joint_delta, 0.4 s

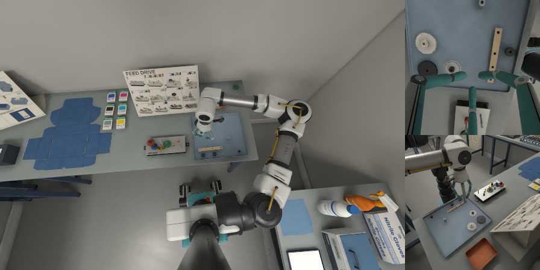R joints 100 38 -93 112 -87 89 99, 441 -64 906, 0 1 -100, -90 43 0, 25, tips 0 -19 199, 16 10 200, -16 10 199. Torso joints 291. Base. Camera 107 -12 1790, 36 -4 -93, -12 -99 0

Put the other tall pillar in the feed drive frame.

R498680484553485499373501t500500500i500500500m500500500 B500500500
